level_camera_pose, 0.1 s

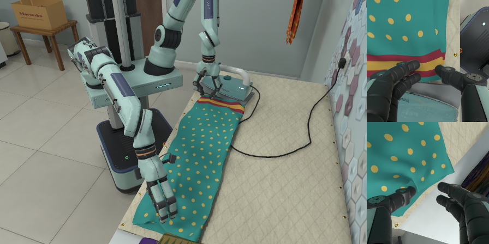R -65 721 482, 24 85 -48, 42 -53 -73, 44, tips 0 -37 178, 15 29 178, -15 30 178. L 115 735 1168, 1 100 0, -92 1 38, 29, tips 0 26 176, 15 -26 178, -15 -26 178. Camera 1492, 0 62 79, 100 1 0
R484680370524585452542447427044t500500500i500500500m500500500 L529684542501600500408501538029t500500500i500500500m500500500

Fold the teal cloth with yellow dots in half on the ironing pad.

R479670374522587455543450425039t500506499i500501500 L528673542501600500408501538037t500504500i500497500m500497500
